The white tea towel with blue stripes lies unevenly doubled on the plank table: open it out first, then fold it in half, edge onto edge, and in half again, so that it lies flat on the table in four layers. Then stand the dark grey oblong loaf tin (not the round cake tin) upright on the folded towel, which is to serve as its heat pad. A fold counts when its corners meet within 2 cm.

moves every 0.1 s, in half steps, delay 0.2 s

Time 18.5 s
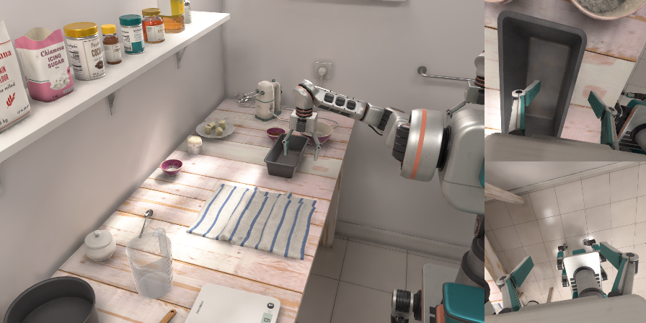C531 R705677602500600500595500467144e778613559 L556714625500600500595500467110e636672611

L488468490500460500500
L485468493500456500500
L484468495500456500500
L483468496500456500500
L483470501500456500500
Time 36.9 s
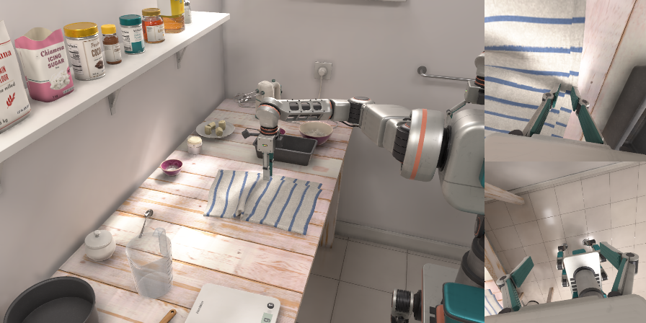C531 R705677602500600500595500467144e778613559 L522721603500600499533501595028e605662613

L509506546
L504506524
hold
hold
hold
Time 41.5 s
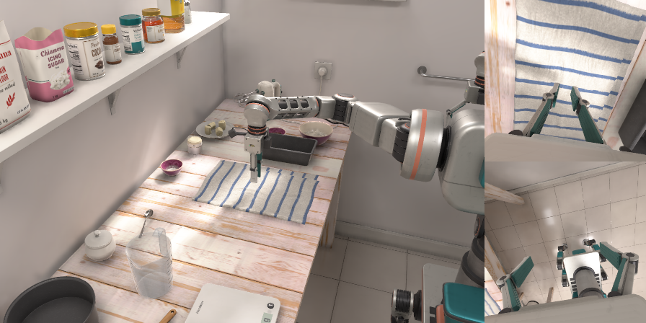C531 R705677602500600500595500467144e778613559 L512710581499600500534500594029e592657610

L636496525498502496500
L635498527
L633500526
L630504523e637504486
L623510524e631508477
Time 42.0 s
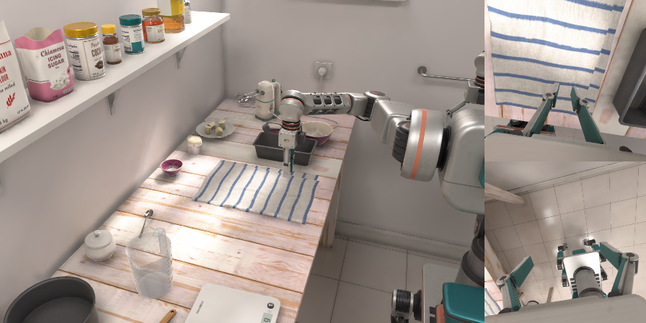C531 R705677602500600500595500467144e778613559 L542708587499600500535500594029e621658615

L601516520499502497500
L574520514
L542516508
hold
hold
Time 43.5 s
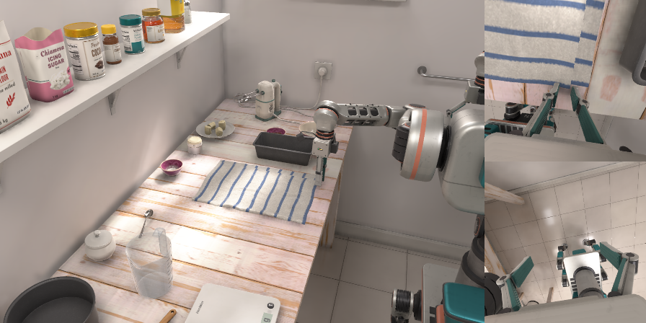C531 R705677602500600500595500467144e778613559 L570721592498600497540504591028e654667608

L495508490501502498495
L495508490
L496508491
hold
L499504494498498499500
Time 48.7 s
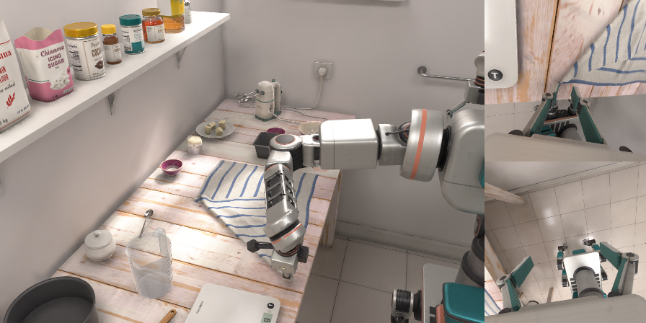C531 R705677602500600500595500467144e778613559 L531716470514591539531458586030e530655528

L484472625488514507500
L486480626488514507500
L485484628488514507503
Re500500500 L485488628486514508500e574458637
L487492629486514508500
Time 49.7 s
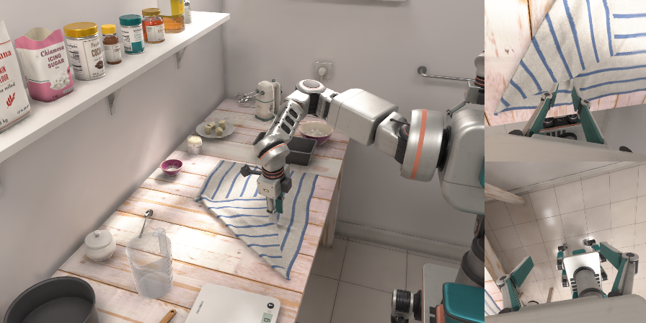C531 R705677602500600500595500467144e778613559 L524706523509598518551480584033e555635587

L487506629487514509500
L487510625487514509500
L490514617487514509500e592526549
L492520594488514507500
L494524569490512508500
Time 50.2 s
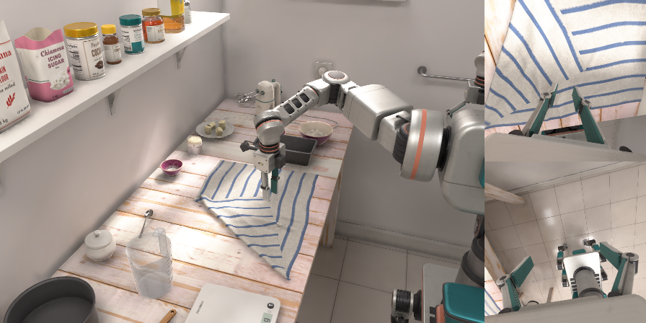C531 R705677602500600500595500467144e778613559 L521707552504600507561492579036e580635605

L497518538494508506500
hold
L500502504
hold
hold
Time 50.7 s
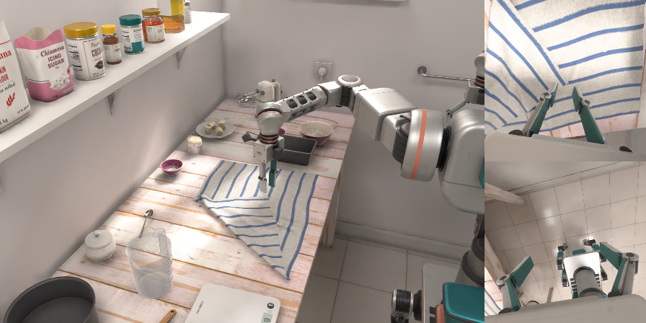C531 R705677602500600500595500467144e778613559 L520711566500600500567500574036e592641611

hold
hold
L499498497
hold
hold
hold
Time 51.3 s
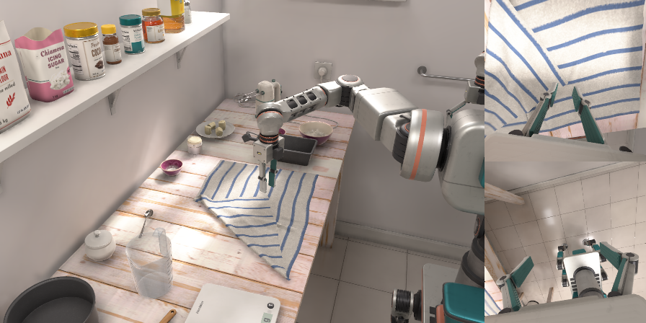C531 R705677602500600500595500467144e778613559 L520711566500600500567500574036e592641611

L496518500500500500497
L493534500
L491546499499500502500
L493544500
L497538501
L500532500499500502489
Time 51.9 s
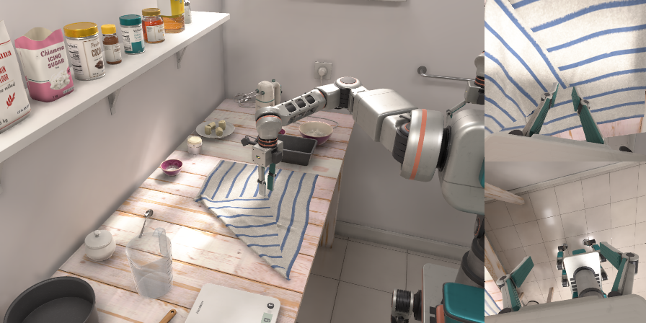C531 R705677602500600500595500467144e778613559 L519715566500600500567500574033e591643611

L498520496
L493510493500500500488
L490504489
L489504488500500500494
L490502489500500500495
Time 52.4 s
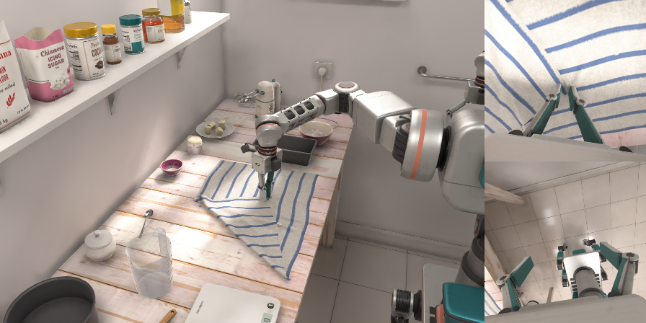C531 R705677602500600500595500467144e778613559 L518721566499600499567501574011e590647610

L491502492
L494502494
L497498498
L500482500
L500466500
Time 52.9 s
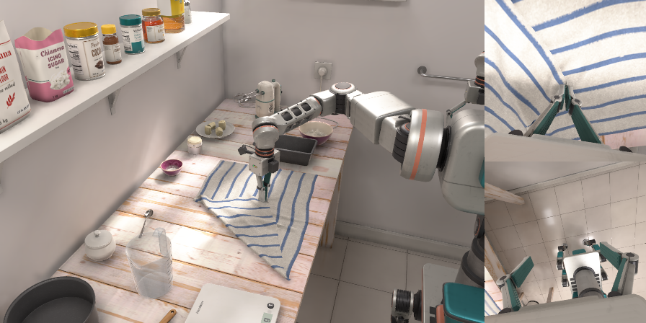C531 R705677602500600500595500467144e778613559 L516722564499600499567501574003e587647609

L500468500
hold
hold
hold
hold
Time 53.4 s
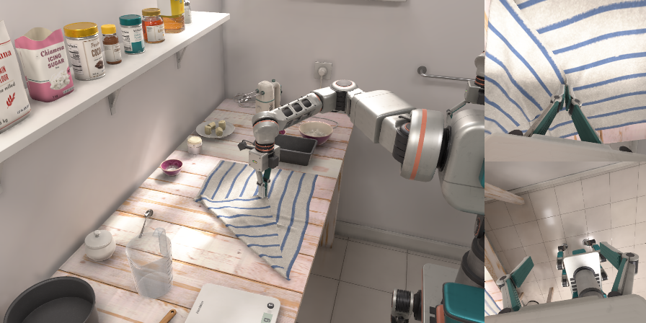C531 R705677602500600500595500467144e778613559 L516717563499600499567501574003e587645609

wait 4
L502500501
hold
hold
hold
L481482485498500503500
L460460470495500508500
L437438453494500510500
L425428443494500513500
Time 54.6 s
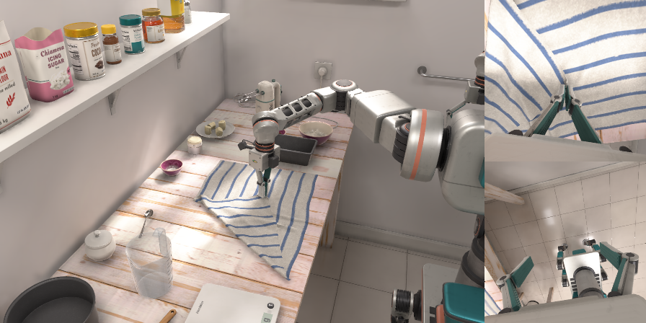C531 R705677602500600500595500467144e778613559 L515716563499600499567502574003e587645609

L416424435494500513500
L412426430494500513500
L407434426494500513500
L403444426492500512500
L399458424492500512500
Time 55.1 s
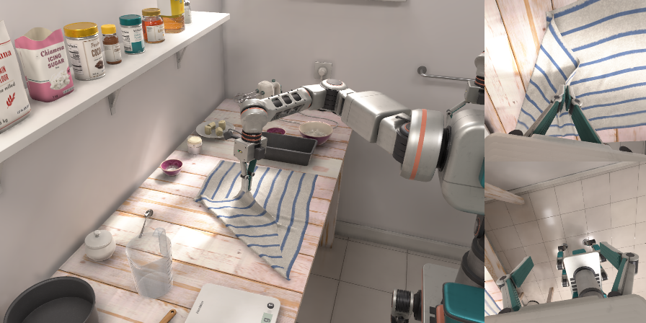C531 R705677602500600500595500467144e778613559 L499701551490599494566511574003e574642603

L396472422494498513500
L395492419494498513500
L395512419494500513500
L397530420493500515500
L399546424495500516500
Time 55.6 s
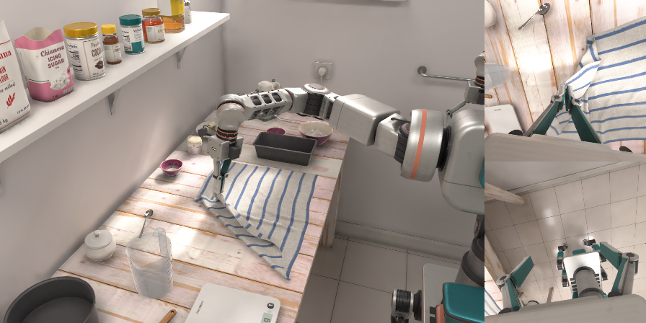C531 R705677602500600500595500467144e778613559 L476692533482598489565520574003e556641588

L404560427495500516500
L408568429493500515500
L412574434493500515500
L417574437493500515500
L429566448493500515500
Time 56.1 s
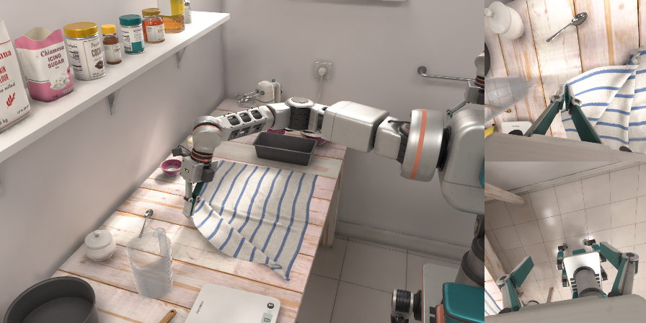C531 R705677602500600500595500467144e778613559 L454703516474595485562529573003e543646571

L445554460494500513500
L468534480495500511500
L487516491
hold
hold
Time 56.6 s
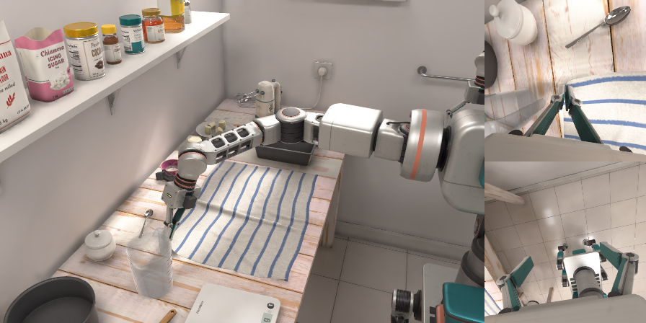C531 R705677602500600500595500467144e778613559 L440716505466592481559537571003e536648558

hold
L489510495
L481518493
L482518491
L492510495502500501521
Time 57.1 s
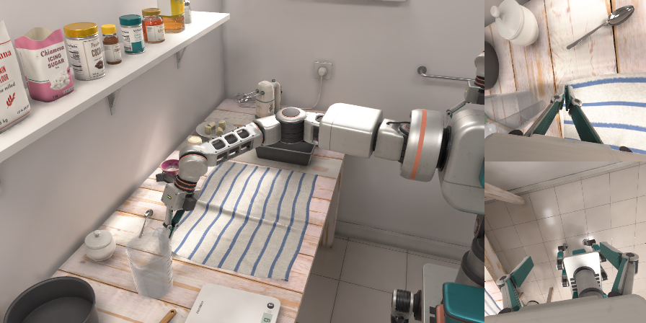C531 R705677602500600500595500467144e778613559 L439717504464591480559539571003e536648558

hold
hold
L500500500
L497500501
L483500494
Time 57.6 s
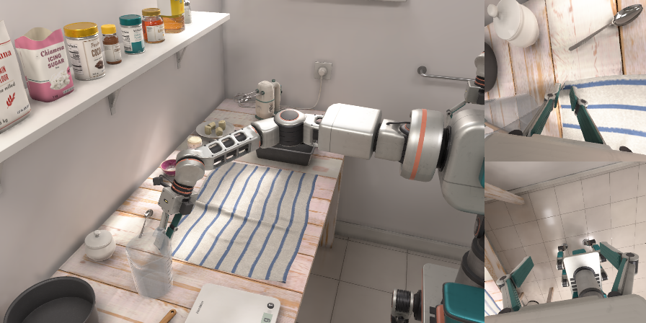C531 R705677602500600500595500467144e778613559 L437719503464591481559539571024e535649554

L466500486
L452502479
L447500478
L463500484500500500500
hold
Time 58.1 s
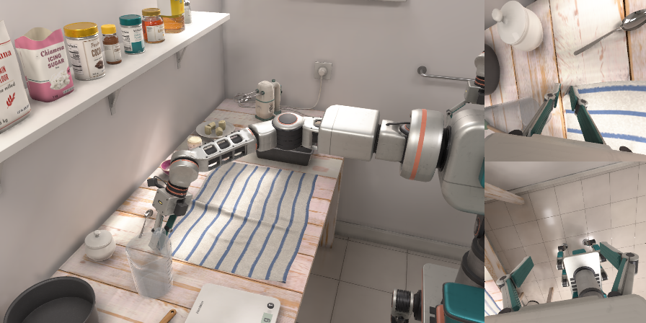C531 R705677602500600500595500467144e778613559 L432719501464591480559538571024e533649546

L494500498
hold
hold
L519486519
L540472537
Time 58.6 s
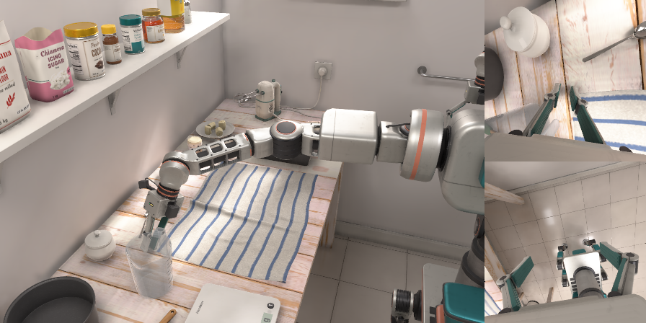C531 R705677602500600500595500467144e778613559 L427719499464591480559538571024e531650536

L569460549
L590458538
L608460521502496497500
L617464506505492492500
L622470490508488488500
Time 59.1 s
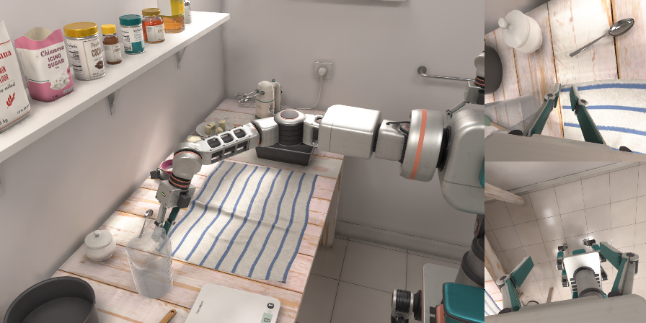C531 R705677602500600500595500467144e778613559 L437713506464591481559539571024e536649557

L626476478509486487500
L625482468511484486500
L623486460511484486500
L620490453511484486500
L620494449510484485500
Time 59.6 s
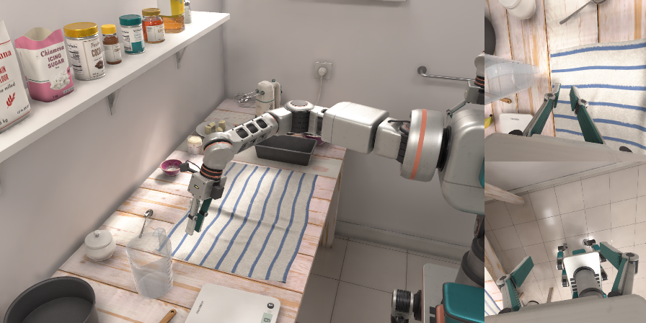C531 R705677602500600500595500467144e778613559 L464707504471594483555531578024e544648574

L618498445510484485500
L618500442510484485500
L616502437510484485500
L615506436511484486500
L613510434511484486500
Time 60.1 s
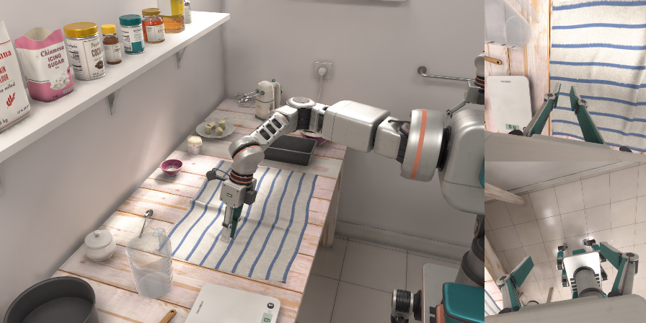C531 R705677602500600500595500467144e778613559 L490705493481597487547520586024e545646574

L610514432511484486500
L605518432510484485500
L599522435510486485500
L580526445511486486500
L558528457510486488500
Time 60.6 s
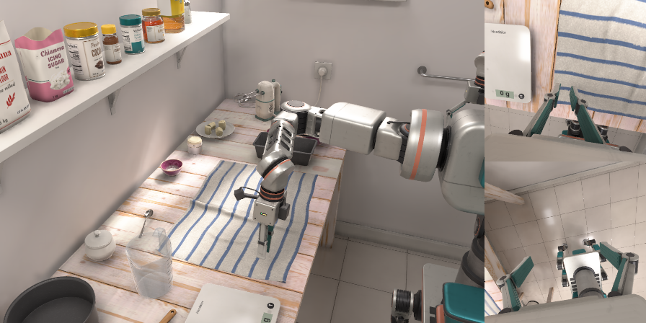C531 R705677602500600500595500467144e778613559 L515707478491599494538509592024e539645564

L532520475506490490500
L514512490
L504504498
hold
hold
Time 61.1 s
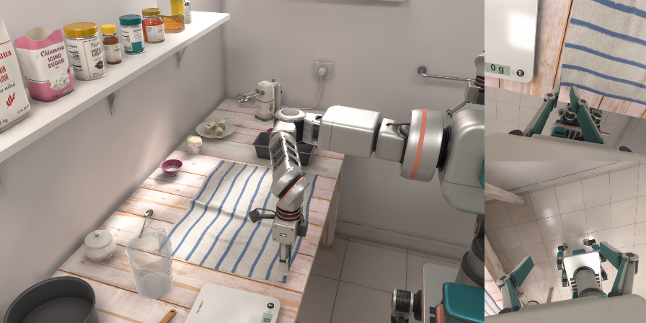C531 R705677602500600500595500467144e778613559 L528712469500600500530500595024e535647554

L493516493502498501500
L488530490503498499500
L486542489506496499500
L489542491
L494538494503498499500
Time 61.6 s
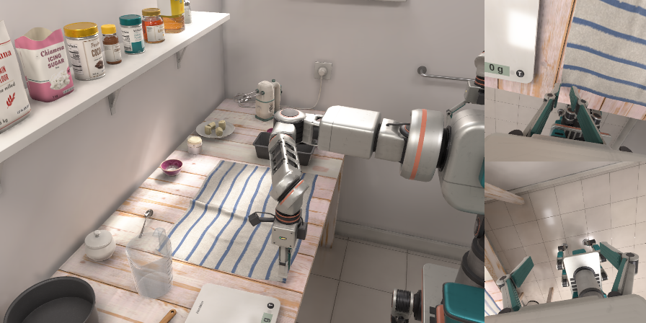C531 R705677602500600500595500467144e778613559 L527714468500600501529499596024e534647552

L498530499502500501492
L500520504500500500500
L502510508500500500485
L502508511
L502508511500500500495
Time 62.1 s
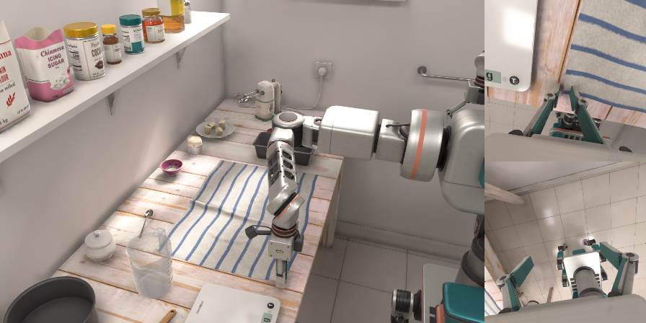C531 R705677602500600500595500467144e778613559 L525722467501600503528497596024e533648549

L502506511
L504506509
hold
L501502506
L502486504
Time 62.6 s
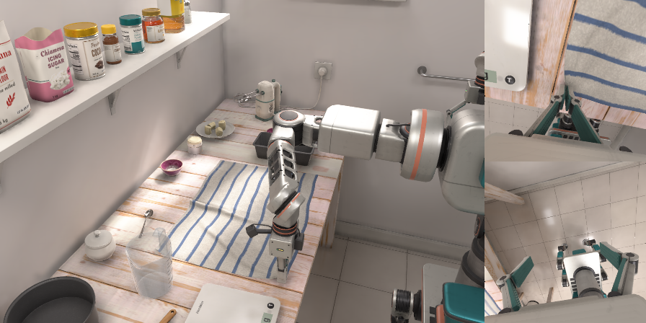C531 R705677602500600500595500467144e778613559 L526722469501600503528497596002e534648551

L501470503
L500470500
L500482500
hold
hold
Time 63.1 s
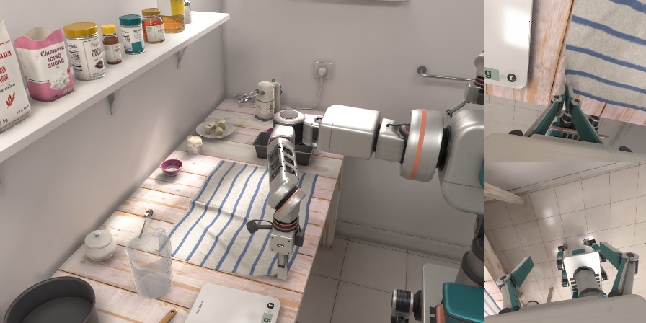C531 R705677602500600500595500467144e778613559 L526718470501600503528497596002e534647551

hold
L505480522
L509458546497500501500
L512438574494500501500
L516428591492500502500
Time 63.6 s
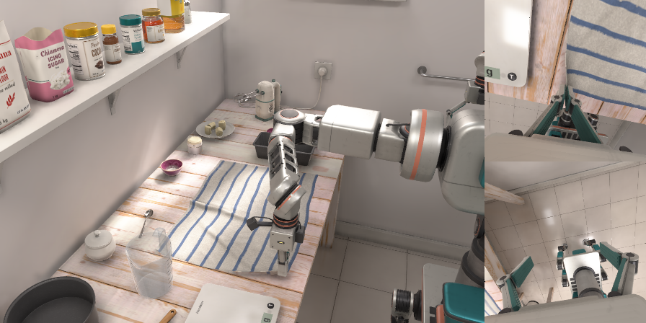C531 R705677602500600500595500467144e778613559 L527716472501600504528496596002e534647552

L519424600491500504500e560492614
L522422604491500504500e568498612
L523422605492502502500
L522424607492502502500
L520422606492500502500
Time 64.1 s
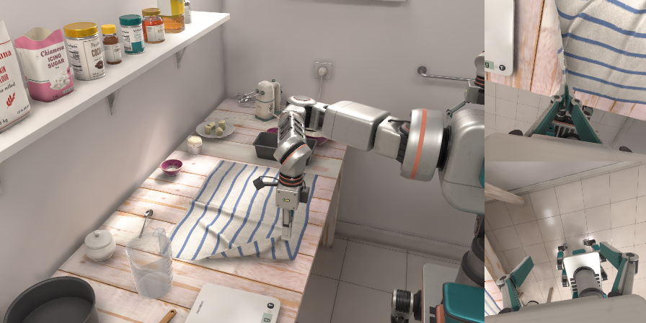C531 R705677602500600500595500467144e778612559 L530700492498600496528505596002e545645575

L520422606492500502500
L522422604492500502500
L522424607492502502500
L523428609490500501500
L524434610490500501500
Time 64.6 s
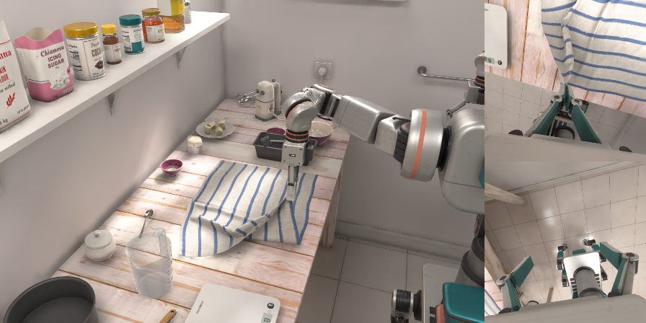C531 R705677602500600500595500467144e778613559 L535682516495599488528513595002e565644597

L527442614492500502500e620496558
L529452618491502504500e626498547
L533468623491502504500e635502541
L536486625492500502500e640506533
L540506623492500502500
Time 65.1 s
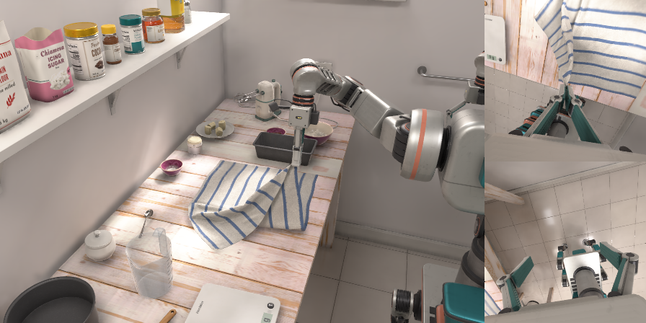C531 R705677602500600500595500467144e778613559 L541669542493598480529521593002e592642611

L542524620492500502500
L543542618491502504500
L544554613491502504500
L544566606491502504500
L542574598492500502500
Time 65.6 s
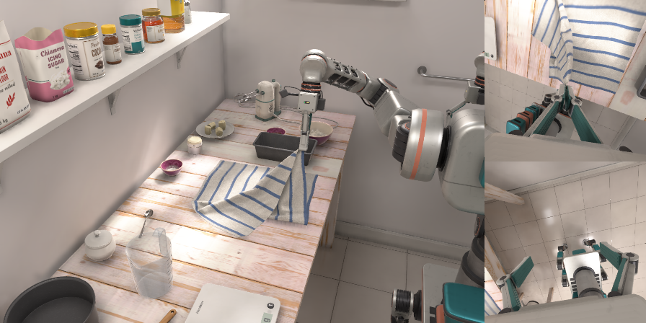C531 R705677602500600500595500467144e778613559 L550673569490595472529530591002e624647616

L542584591492500502500
L541592585492500502500
L540600575492502502500
L538606567492502502500e554556475
L534608558491500504500e544560476
